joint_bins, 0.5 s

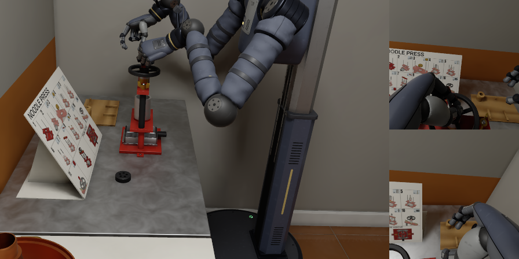R joints 24 18 -18 129 15 -103 62, 507 -143 327, 16 42 -90, 91 -40 -3, 45, tips 15 16 125, 24 77 125, 6 77 125, -10 40 66, -22 39 59. L joints 31 23 -53 132 6 -89 98, 459 -10 317, 23 -61 -76, -94 -34 -2, 0, tips 18 -41 124, 18 -53 126, 7 -44 70, -10 -41 62, -22 -40 56. Torso joints 786. Base. Camera 455 1421 738, -12 -90 -42, -99 9 9

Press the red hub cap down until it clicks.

128 128 128 128 128 128 128 122 128 128 128 128 128 128 128 128 128 128 128 128 128 128 128 126 129 127 127 126 132 128 1 129 123 126 129 133 125 128 128 128 128 128 128 128 128 128 128 128 128 128
